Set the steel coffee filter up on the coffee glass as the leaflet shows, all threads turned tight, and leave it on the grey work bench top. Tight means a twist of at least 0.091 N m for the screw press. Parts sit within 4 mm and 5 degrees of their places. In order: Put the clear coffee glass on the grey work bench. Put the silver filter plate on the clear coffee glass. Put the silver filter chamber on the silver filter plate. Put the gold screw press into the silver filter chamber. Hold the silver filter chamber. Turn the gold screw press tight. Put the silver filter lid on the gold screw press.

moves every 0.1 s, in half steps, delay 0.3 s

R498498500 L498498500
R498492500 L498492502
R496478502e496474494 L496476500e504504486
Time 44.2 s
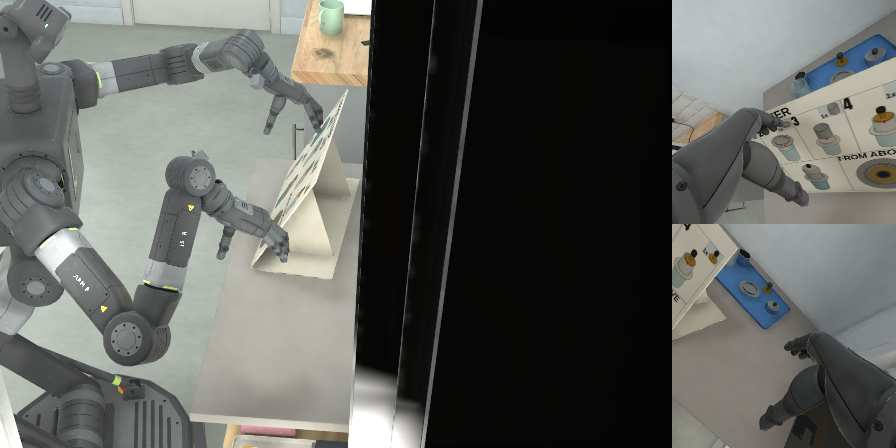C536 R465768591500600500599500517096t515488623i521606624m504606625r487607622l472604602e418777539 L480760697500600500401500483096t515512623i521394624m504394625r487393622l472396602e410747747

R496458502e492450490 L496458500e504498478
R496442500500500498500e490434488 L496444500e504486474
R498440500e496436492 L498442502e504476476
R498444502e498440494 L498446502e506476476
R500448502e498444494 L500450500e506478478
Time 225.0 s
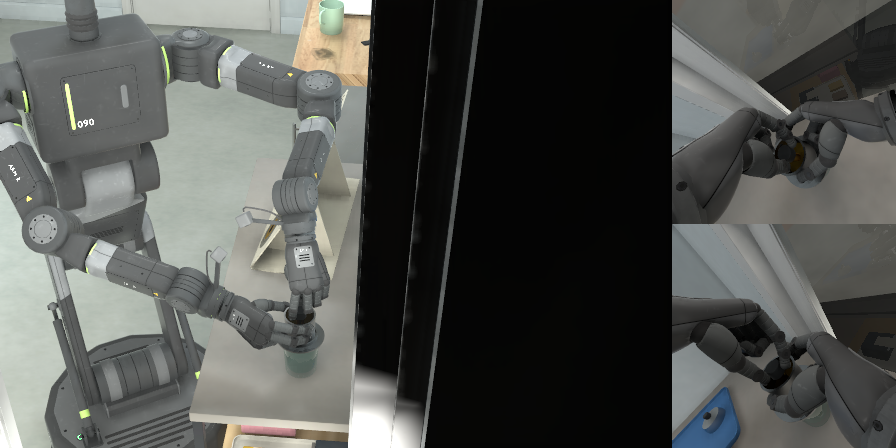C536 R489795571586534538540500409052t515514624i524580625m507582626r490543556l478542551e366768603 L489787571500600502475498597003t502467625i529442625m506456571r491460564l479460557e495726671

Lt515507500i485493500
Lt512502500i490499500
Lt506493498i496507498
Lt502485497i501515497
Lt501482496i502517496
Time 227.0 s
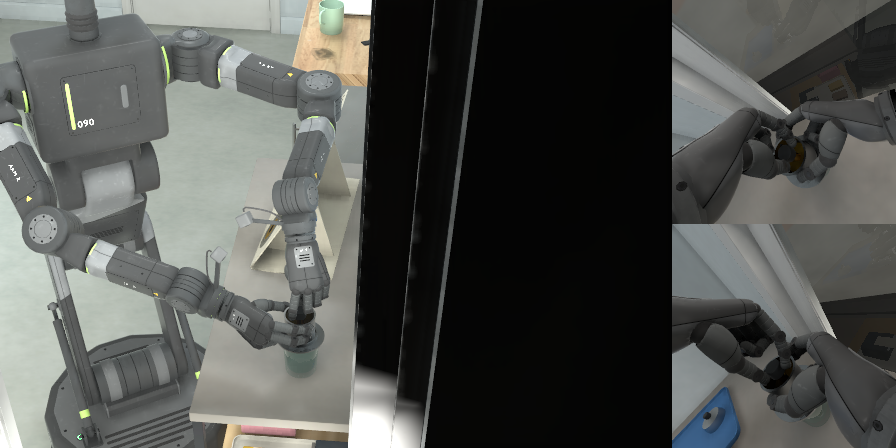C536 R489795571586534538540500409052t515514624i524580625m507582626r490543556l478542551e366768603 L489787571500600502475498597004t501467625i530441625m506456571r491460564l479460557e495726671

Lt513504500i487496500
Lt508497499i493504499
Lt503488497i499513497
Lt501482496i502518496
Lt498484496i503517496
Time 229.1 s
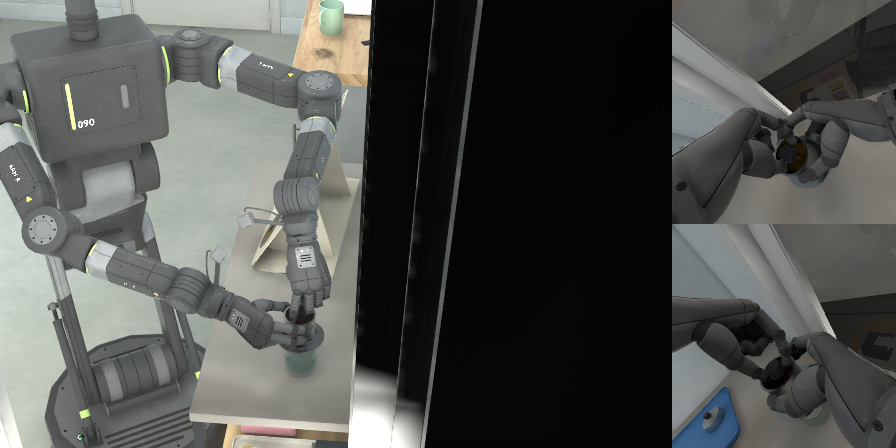C536 R489795571586534538541500409052t515514624i524580625m507581625r490543556l478542551e365768603 L490787571500600502475498597004t500466625i531439625m506456571r491460564l479460557e495726671

Lt505491498i497509498
Lt502484496i502517496
Lt501482496i502517496
Lt497484496
Li503516495
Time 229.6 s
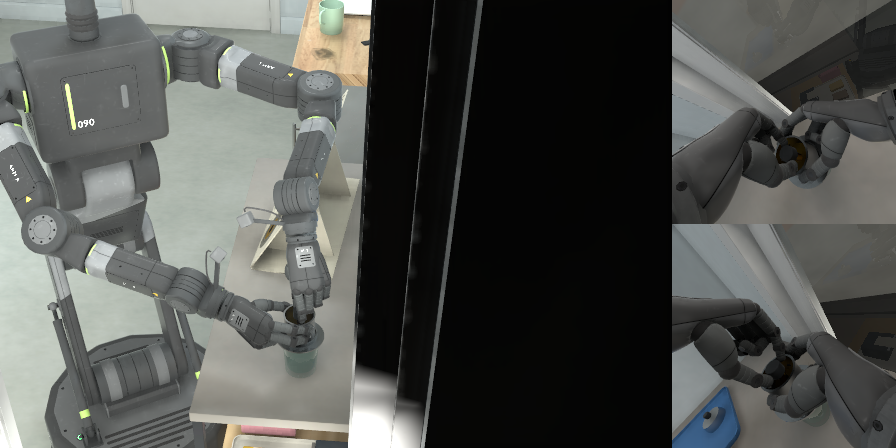C536 R489795571586534538541500409052t515514624i524580625m507581625r490543556l478542551e365768603 L489787571500600502476498597012t516472624i515434624m506456571r491460564l479460557e495726671

Lt497483495i504516495
Lt497482495i505517494
Lt496481495
Lt496480496i504518495
Lt496479496i502518495
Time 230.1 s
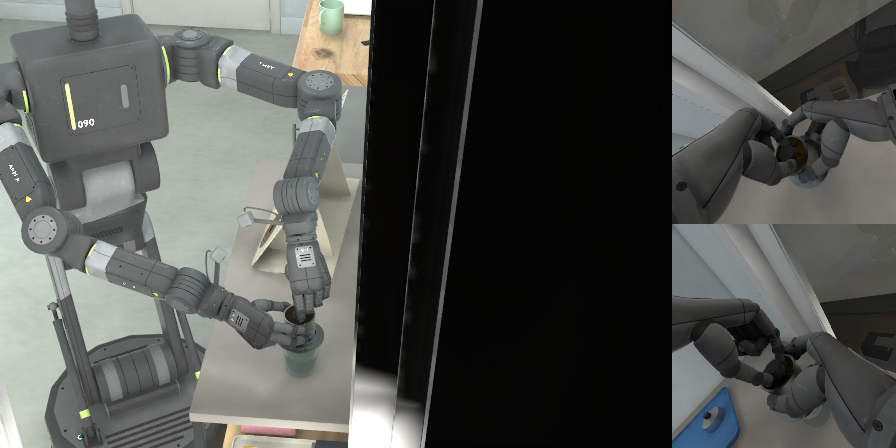C536 R489795571586534538540500409052t515514624i524580625m507581625r490543556l478542551e365768603 L490787571500600502475498597009t515470625i518436625m506456571r491460564l479460557e495726671

Lt498479496i501518495
Li498516494
Lt498487497i499507497
Lt492495498i502498500
Lt488499498i505493501
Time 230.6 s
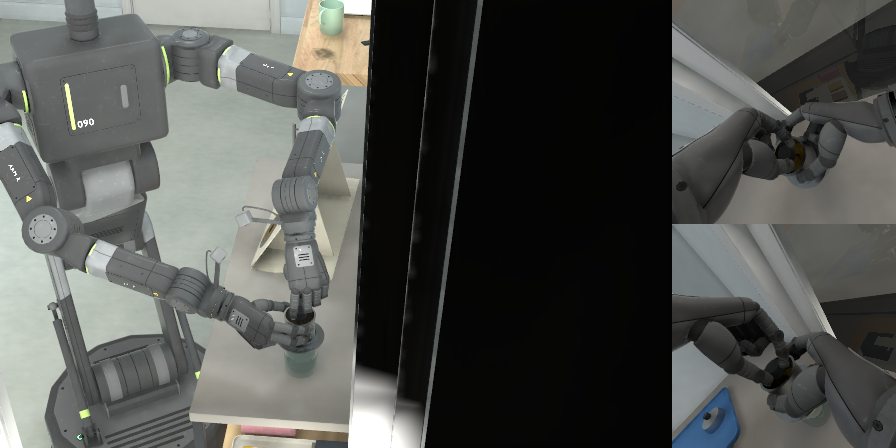C536 R489795571586534538540500408052t515514624i524581625m507582626r490543556l478542551e366768603 L489787571499600502476498597003t510468626i526444624m506456571r491460564l479460557e495726671

Lt490501498i503492501
Lt501504499i497491501
Lt510507500i490492501
Lt514507500i487494500
Lt498499500i501501500
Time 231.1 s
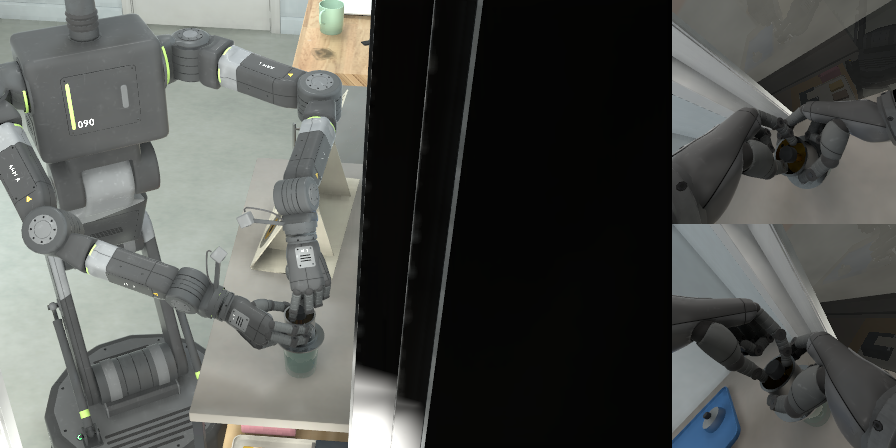C536 R489795571586534538541500409052t515514624i524580625m507581625r490543556l478542551e365768603 L489787571500600502475498597006t501468624i529437625m506456571r491460564l479460557e495726671

Lt499500500i501500500m500500502r500500501l500500501
Lt504502500i495499500m500501503r499500502l500500502
hold
Li495498500
L495496502i498499500l501501501
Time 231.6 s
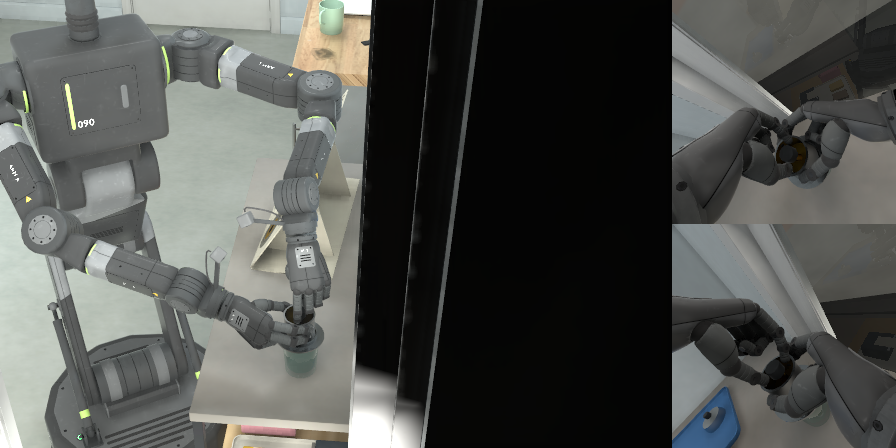C536 R489795571586534538541500409052t515514624i524580625m507581625r490543556l478542551e365768603 L489787571500600502476498597013t507472625i523433625m506456572r491460564l478460558e495726671

hold
hold
Lt501501500
hold
Lt501494500i500505500
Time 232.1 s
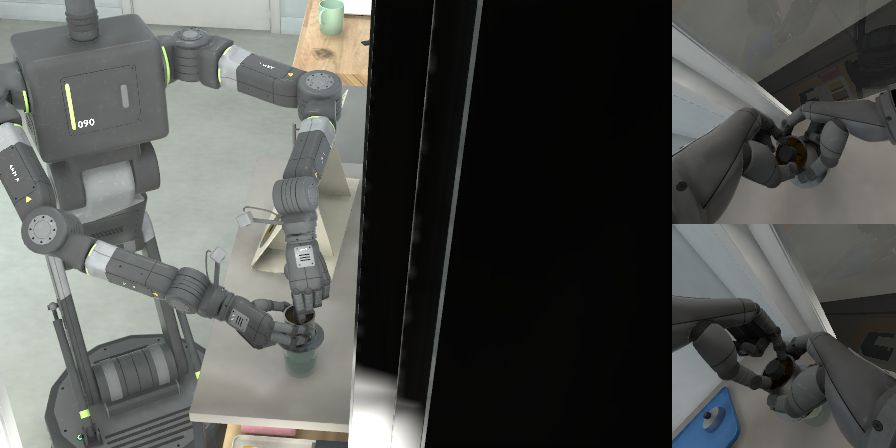C536 R489795571586534538541500409052t515514624i524580625m507581625r490543556l478542551e365768603 L489787571500600502476498597016t515475625i515431625m506457574r490460566l479461560e495726671

Lt500494500i500510500
Lt500494500i500505500
Rt503531492 Lt500498499i500501499
Lt501487496i502512496m500500499r500500499l500500498
Lt502476491i504523491m500500497r500500497l500500497
Lt503469487i505530487
Lm500500497r500500497l501499497
L496496500t503471488m500500497r500500497
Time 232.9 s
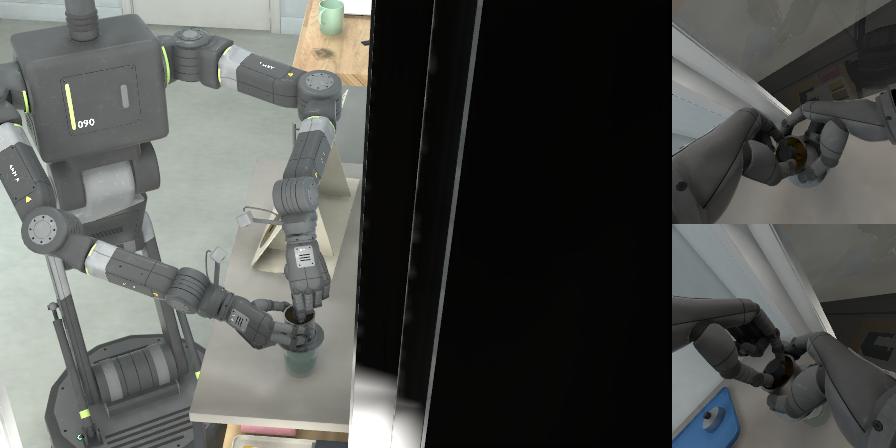C536 R489795571586534538541500409052t516514624i524580625m507581625r490543556l478542551e365768603 L489787571500600502476498597009t515470624i515435625m507457573r490460565l479461559e495726671

L496496500i503530487m500500497l501499498
Lm500500497r500500497l500500498
hold
Li505529487m500500497r500499497l500500498
hold
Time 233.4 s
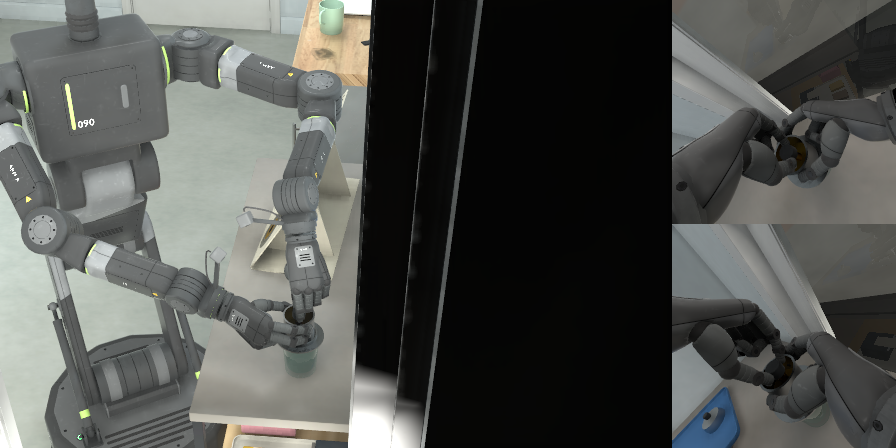C536 R489795571586534538540500409052t516514624i524580625m507581625r490543556l478542551e365768603 L489787571500600502475498597007t516469624i516436625m507456568r490460561l479460555e495726671

Lt504471488m500500497r500499498l500499498
hold
L498496501500504500500
L498496501500510500500m500499499r500499499l500499499
L498496501500512500500
Rt501531493 L496496502500512500500
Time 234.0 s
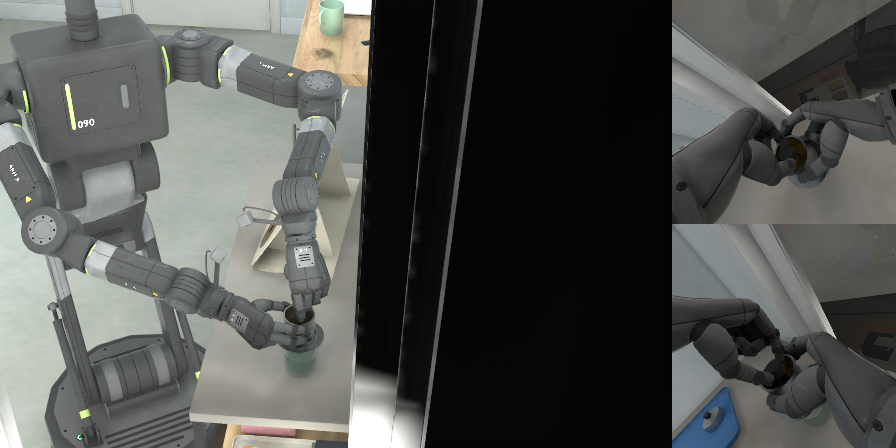C536 R489795571586534538541500409052t516514624i524580625m507581625r490543556l478542551e365768603 L489787571500600502476498597008t515469624i515436625m507456564r490459557l478459552e495726671

L496496500498512501500t502471488r499498499
L496496500498514501500
L496496500500514500500
L496496502500512500500
L496496502500512500500
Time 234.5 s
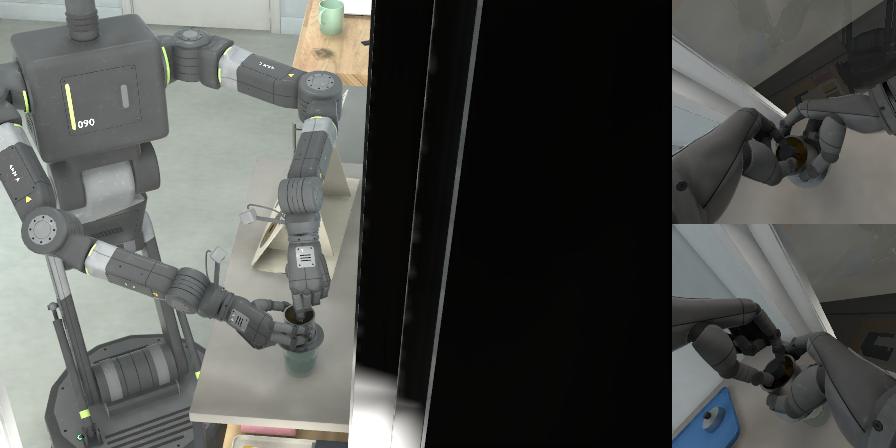C536 R489795571586534538541500409052t516514624i524580625m507581625r490543556l478542551e365768603 L489787571500600502485498599008t517469624i515436625m507455563r490458556l478458551e495727672

L496496502500512500500
L496496500500510500500
R496496502 L496496502500496500500t498471488
hold
hold
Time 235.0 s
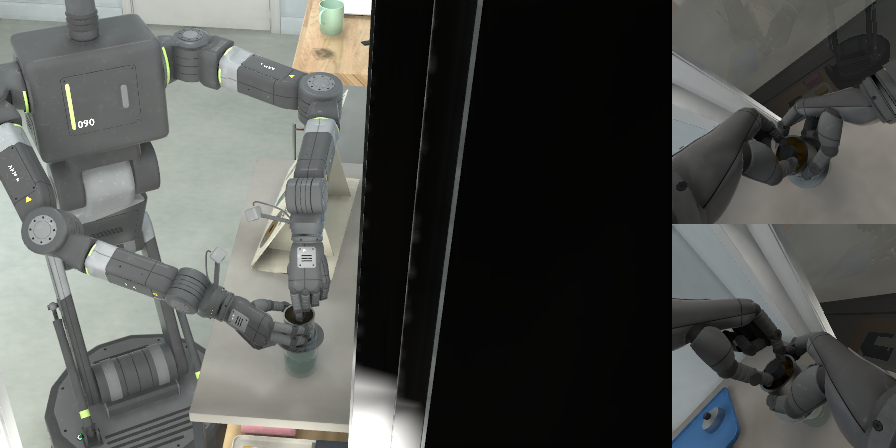C536 R489795571586534538540500408052t516513624i524580625m507581625r490543556l478542551e365768603 L489787571500600502495498600008t519469624i515436625m507455563r490457556l478458551e495728672

Rt501532492i498484498m500485496
hold
Lt498482494i503519494
R495496504 Lt500497499i501503499
Lt500501500i500499500
Lt500501500i500499500
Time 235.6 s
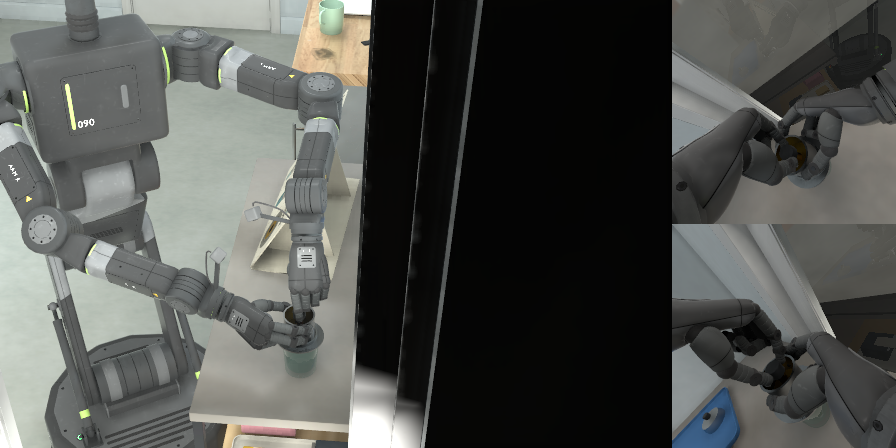C536 R489795571586534538540500408052t516513624i523579625m507580625r490543556l478542551e365768603 L489787571500600502493498600008t518469624i515436625m507455563r490457556l478458551e495728672

Lt500502500i500499500
Lt500502500i500498500
L498498501t500502500i500498500
Lm500500501
Lt498502500i500501500m500501505r500501502l500501501
Li500501500m500502507r500502506l501502505
Lt497501500m500501507r500502504l501502504
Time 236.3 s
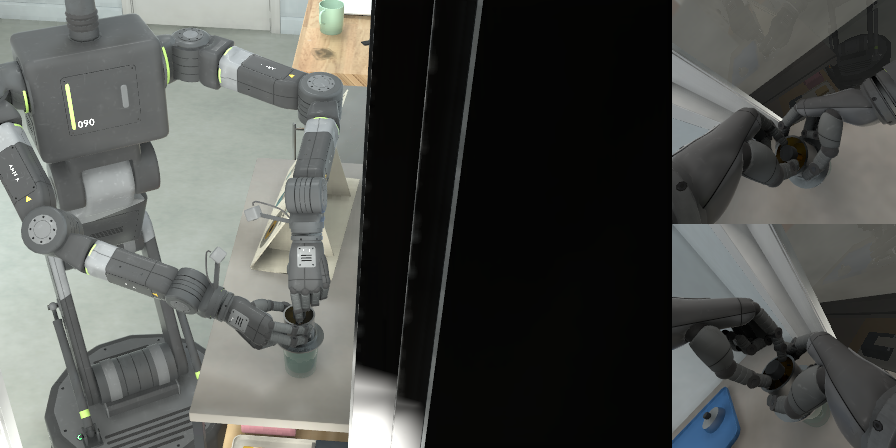C536 R489795571586534538541500409052t515514624i524580625m507581625r490543556l478542551e365768603 L489787571500600502493498600014t518473624i515432625m507455563r490457556l478458551e495728672

Lt498501500r500501506l501501506
Lm499499504r500501505
L496496502i500499500m499500502r500501505l500500504
L496480502m500500502r500500502
L500460504t500501500i500499500r500500501
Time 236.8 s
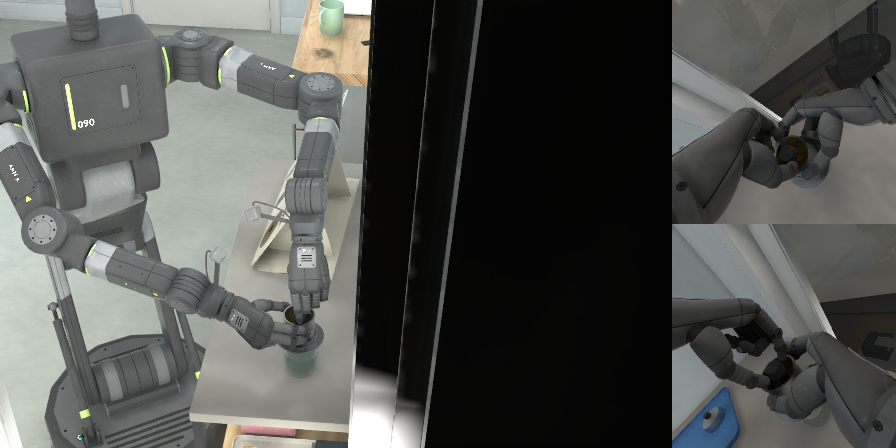C536 R489795571586534538541500409052t515514624i524580625m507581625r490543556l478542551e365768603 L489787571500600502493498600015t515474624i515432625m507457571r490459562l479461557e495728672

L524452520500494500500t500503500i500498500m500499501
L554464541500488500500
L577488559500482500500
Rt501527495i499486498m499486497 L585508567499480498500e524500562
Rt500512499i499494500m500494499 L587524566499478498500e519504562
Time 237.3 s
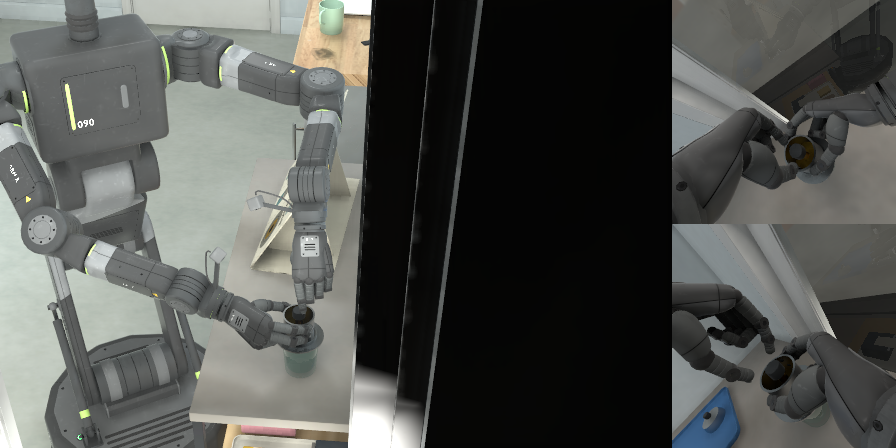C536 R489795571586534538541500409052t515514624i523580625m507581625r490543556l478542551e365768603 L492781574500600502491498600018t515476624i515430626m506457574r490460566l478460560e496726674

Rt500499500i500501500m500501500 L586528564497480499500e516506559
Rt500499500i500501500 L584532565500480500500
Rt500499500i500502500m500502500 L587530566500480500500
Rt500499500i500502500m500502500 L587532566500478500500
Rt500496500i500504500m500504500 L587530566499478498500
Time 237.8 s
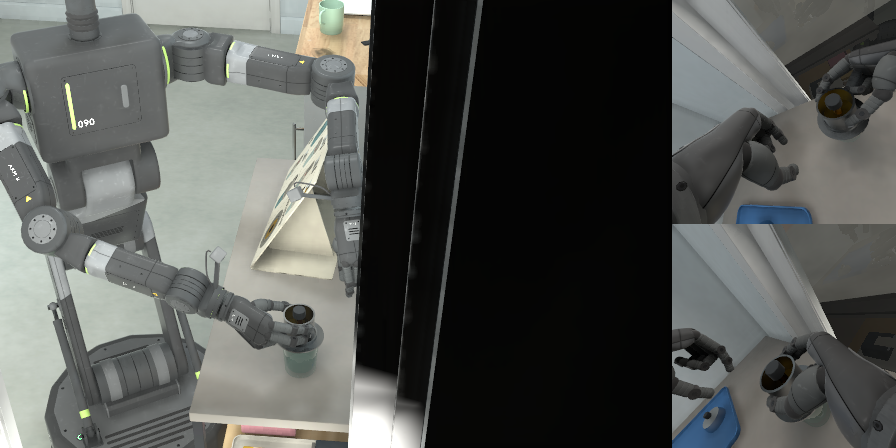C536 R489794571586534538541500409056t515511624i524581625m507583625r490543556l478542551e365767603 L516785591500600501472499596020t515478624i515429626m506456574r490460566l478461560e502726692

R483490497t500490500i500509500m500509500r500499502l500499501 L584530565499480498500
R466484489t500490500i500510500m500510500r500498506l501498505e469512485 L586530564499480498500
R450480481t500494500i500506500m499506500r500499505l500498504e451516478 L584532565499480498500e502508523
R442478478m499501500r500497504l501499506e445514476 L582534564499480498500e501508517
R439476477r500498503e444512479 L575536558499482498500
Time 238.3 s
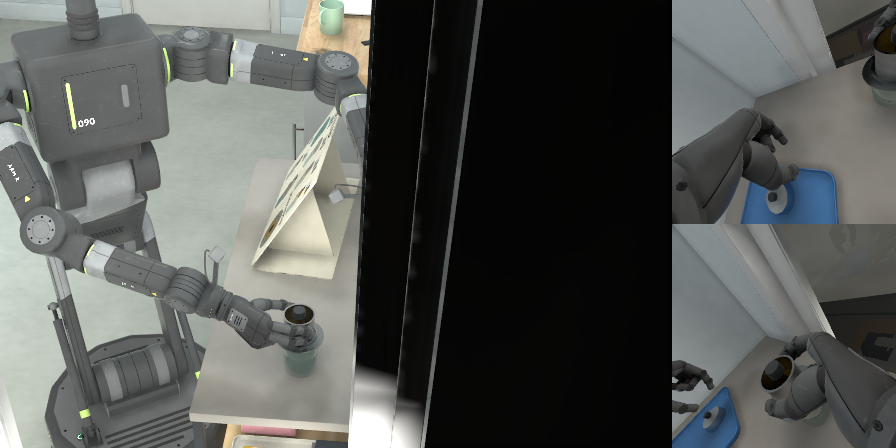C536 R488794571586534538541500409070t515504624i524589626m507590625r490542557l478541551e364768603 L536793606500600500457499590020t515478624i515429626m506456574r490460566l478460560e504729700

R439472477r500499503l501499504e444506477 L563542548500484500500
R442474478r500500502l500500502e445502476 L543540533500488500500
R442476478r500500502l500500501e446498478 L523534518
R452480482r500501501e458496484 L505520506
R461484487r500501501e467494486
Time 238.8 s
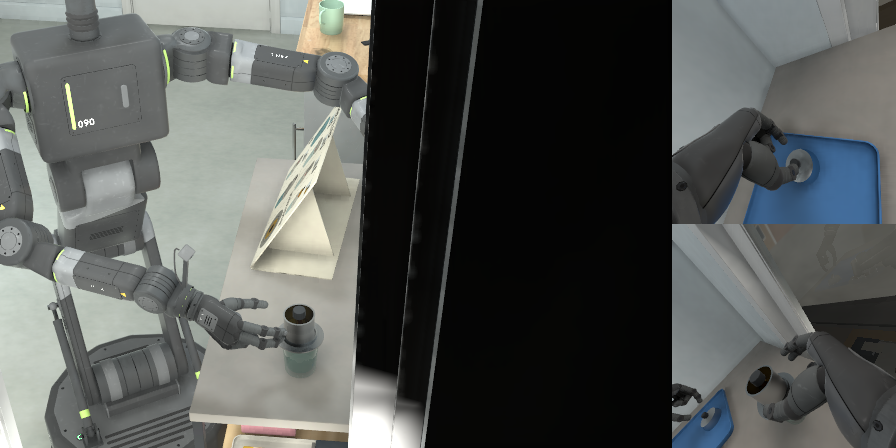C536 R474789565586534538540500408077t515500624i524592626m506593625r490539564l479539559e351772598 L556803620500600500444500583020t515478624i515429626m506456574r490460566l478460560e504732704

R478490495r500501501
hold
hold
R498496501
hold
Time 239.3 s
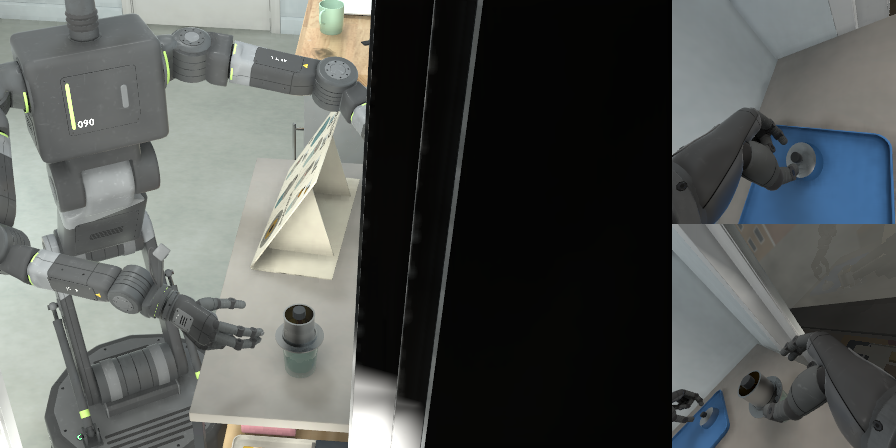C536 R465785561586534538540500409077t515500624i524592626m506593625r490540566l479539559e340771594 L558807621500600500443500582020t515478624i515429626m506456574r490460566l478460560e503734703

L496500500
R496498500 L493514499
L493528499
L496532500
L496528502
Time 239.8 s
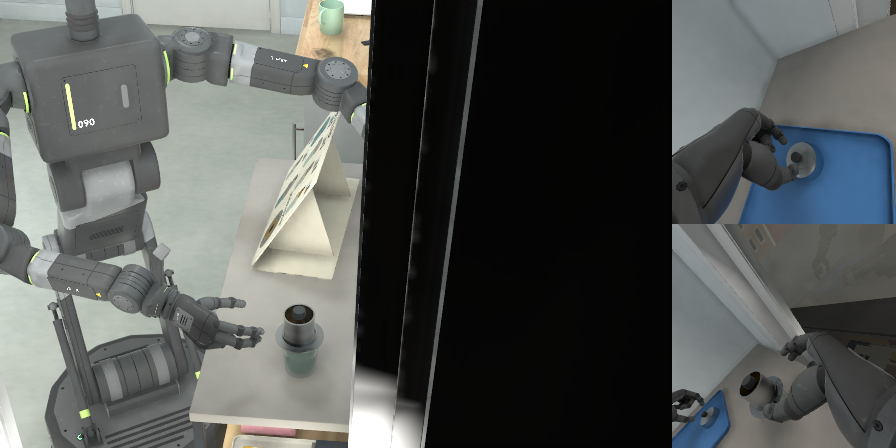C536 R465785561586534538541500409077t515500624i524592626m506593625r490540566l479539559e340771594 L558808621500600500443500582020t515478624i515429626m506456574r490460566l478460560e503734703

L498514501497498499500
hold
hold
Lt500495500i500505500
Lt500489500i500511500
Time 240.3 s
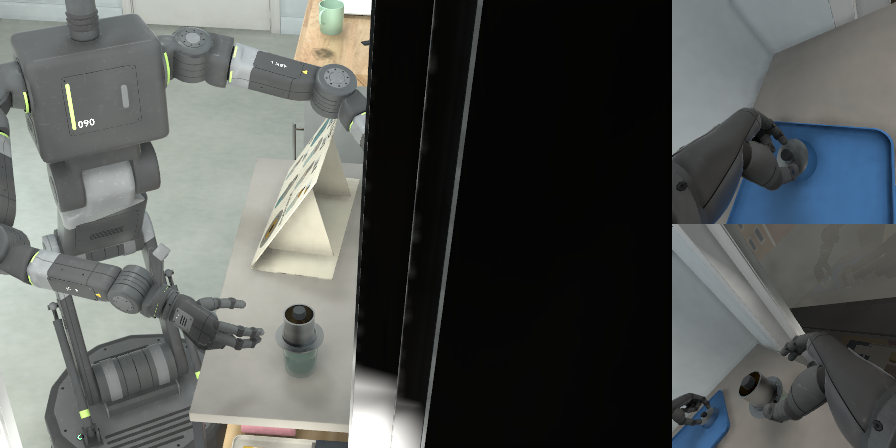C536 R465785561586534538541500409077t515500624i524592626m506593625r490540566l479539559e340771594 L557815621500600499442501582020t515478624i515429626m506456574r490460566l478460560e502738701

Lt500488500i501512500
Lt500496499i500504499
Lt500492498i501508497m500500498r500500498l501500498
Lt501487496i502513495m500500497r500500497
Lt501486496i502513496m500500497l501500497
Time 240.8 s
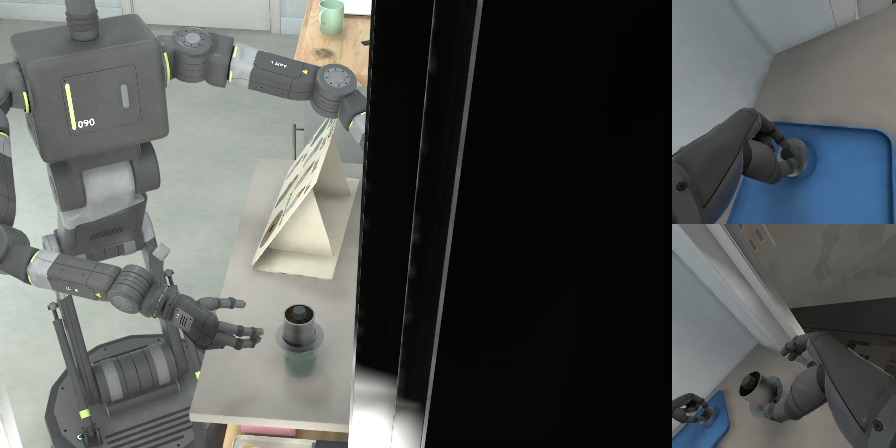C536 R465785561586534538541500409077t515500624i524592626m506593625r490540566l479539559e340771594 L557814621500600499442501581006t515468625i516439626m506456574r490460566l478460560e502738701

Lm500500497r500500497
Lm500500497r500500497l501500498
Lm500500497l501500498
Lm500500497r500500497l500500498
L496494500
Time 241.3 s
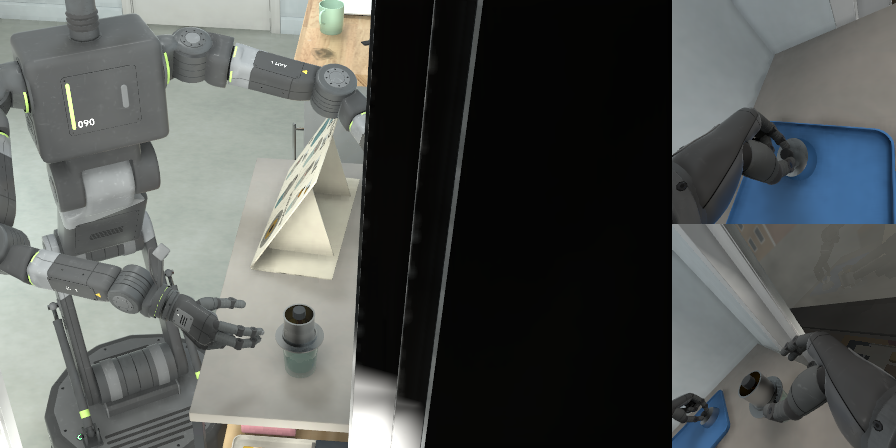C536 R465785561586534538541500409077t515500624i524592626m506593625r490540566l479539559e340771594 L557814621500600499442501581004t515467624i516440625m506456570r490460562l479460556e502738701

L496480500m500500497r500499497l500500498
L496462500
L482440490502504499500m500500497r500499498l500499498
L463428477500506500500
L441422461500510500500
L426428452500510500500t502487496m500499499r500499499l500499499e505468496
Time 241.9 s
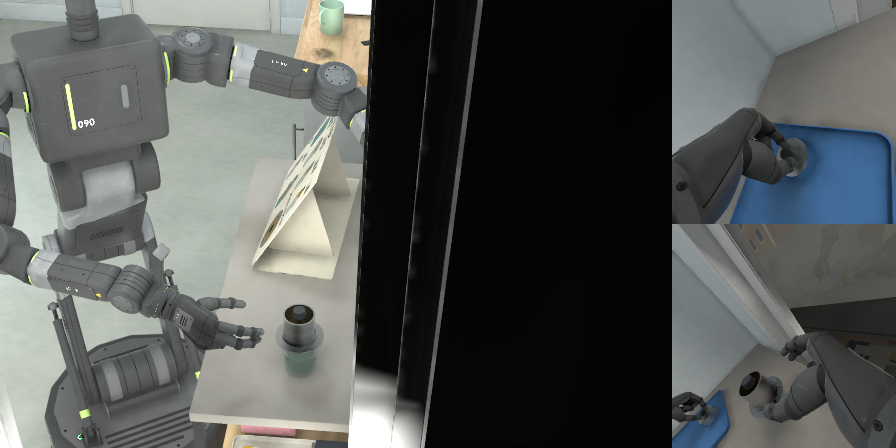C536 R465785561586534538541500409077t515500624i524592626m506593625r490540566l479539559e340771594 L557811621500600499442501581004t515467624i516440625m506456566r490460558l479460553e503736703

L417436443502512499500
L415442442503514501500
L412448441501514502500r500498499
L414446440500514500500
L414446440500514500500
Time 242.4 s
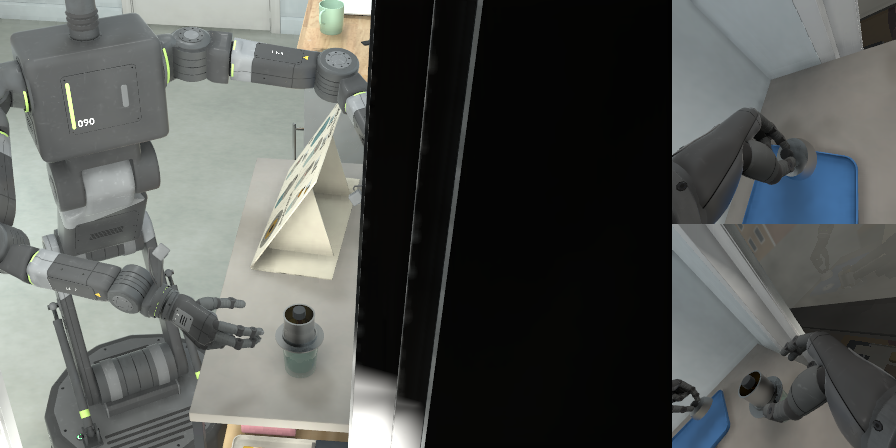C536 R465785561586534538541500409077t515500624i524592626m506593625r490540566l479539559e340771594 L544794611501600499448501586004t515467624i516440625m507455563r490458556l478459551e504729704

L411444439500514500500e495476456
L411446439501514502500
L412446441501514502500
L412448441501512502500
L412448441500512500500
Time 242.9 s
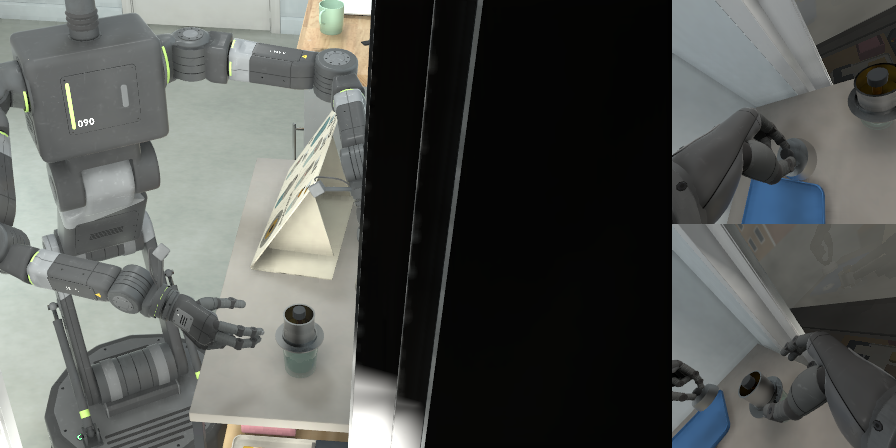C536 R465785561586534538541500409077t515500624i524592626m506593625r490540566l479539559e340772594 L521781594501600500460500592004t515467624i516440625m507455563r490457555l478459551e503723693

L408454438500514500500
L410466437500514500500e477482434
L420494444500512500500
L437522458500510500500
L462542480500506500500
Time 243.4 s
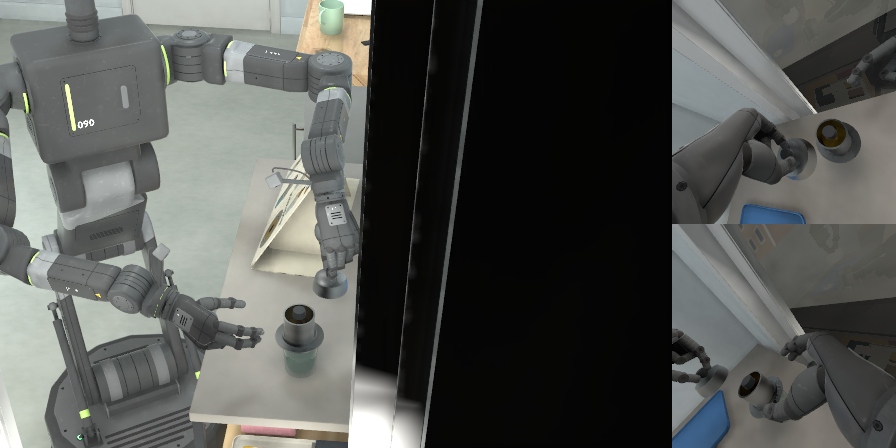C536 R465785561586534538541500409077t515500624i524592626m506593625r490540566l479539559e340771594 L499769579500600501471499596004t515467624i516440625m507455563r490457555l478459551e499720679

L483538492
L496522500
L497508503
L498498501
hold
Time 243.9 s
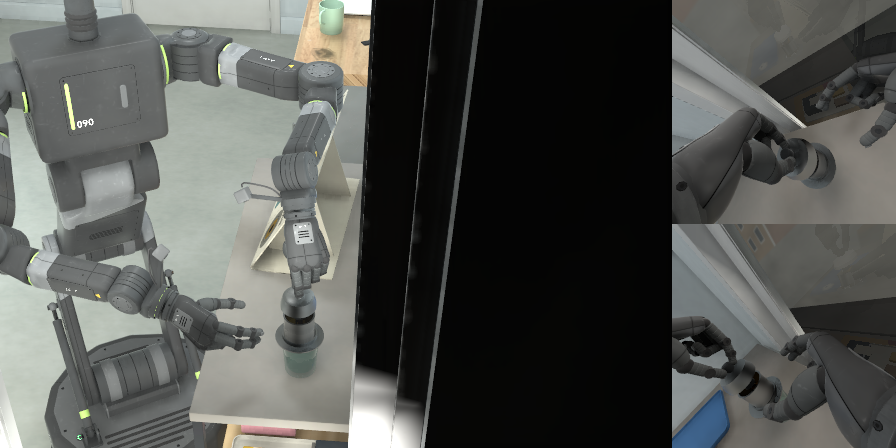C536 R465785561586534538541500409077t515500624i524592626m506593625r490540566l479539559e340771594 L488776571500600501477499597004t515467624i516440625m507455563r490457555l478459551e496722673

hold
hold
L498500501
L499502503
L499504503499500498500
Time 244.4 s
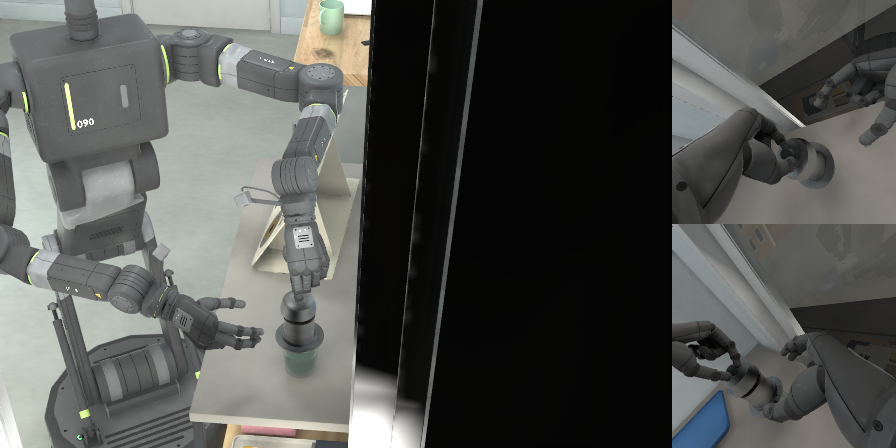C536 R465785561586534538541500409077t515500624i524592626m506593625r490540566l479539559e340771594 L488776571500600500477499597004t515467624i516440625m507455563r490457555l478459551e496723673

L498504501
L498508501
L496508502
L496510502
L496508502
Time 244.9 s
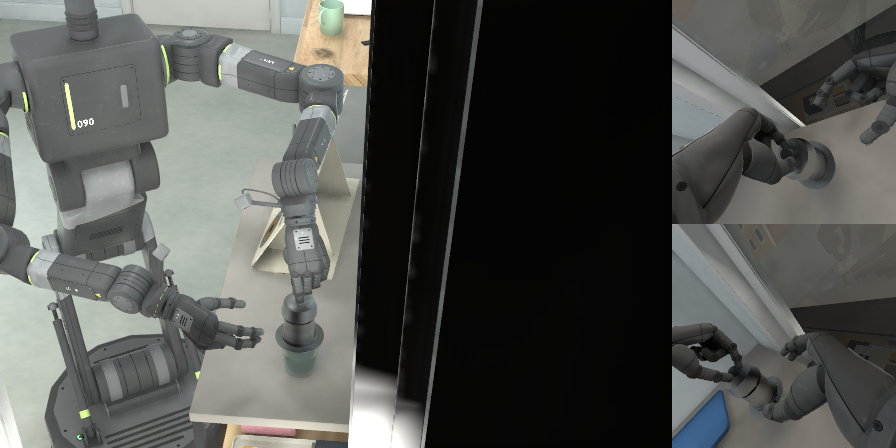C536 R465785561586534538541500409077t515500624i524592626m506593625r490540566l479539559e340771594 L489777571500600500477500597004t515467624i516440625m507455563r490457555l478459551e496723673

L498508501
L498508501
L498508501
L496508502
L496496502
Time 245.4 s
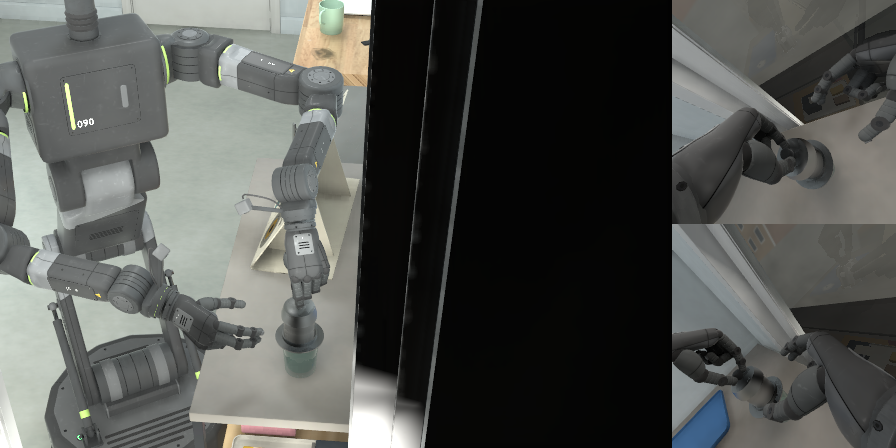C536 R465785561586534538541500409077t515500624i524592626m506593625r490540566l479539559e340771594 L489780571500600500476500597004t515467624i516440625m507455563r490457555l478459551e496725673

hold
hold
hold
hold
hold
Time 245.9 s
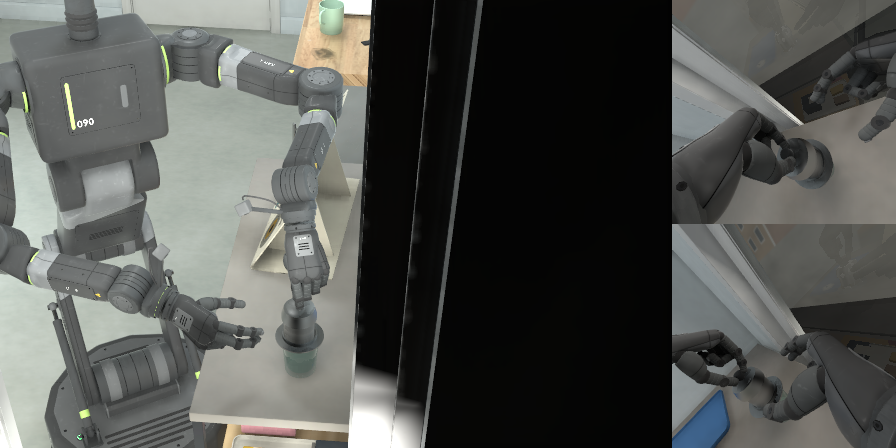C536 R465785561586534538541500409077t515500624i524592626m506593625r490540566l479539559e340771594 L489781571500600500477500597004t515467624i516440625m507455563r490457555l478459551e496725673

Lt501489497i501510497
L498498501t500496499i500504499
Lt500501500i500499500
Lt500501500i500499500
Lt500502500i500498500
Lt500502500i500498500
Lt500505500i500495500m500500501r500501501l500500501
Lt500506500i499494500m500502504r500502504l500500503
Lm500503505l500501503
Lm500500505r500502506l501502505
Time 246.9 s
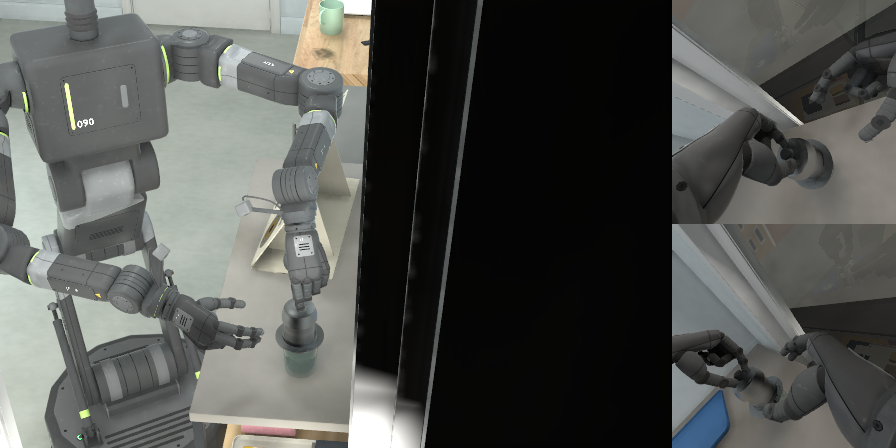C536 R465785561586534538541500409077t515500624i524592626m506593625r490540566l479539559e340771594 L489781571500600500477500597009t515470624i516437625m507455563r490457555l478459551e496725673

Li500499500m500500504r500501504l501501503
Ll500500503
Lm500500502r500500502l500500502
Lm500500502r500500502
Lm500500502r500500502
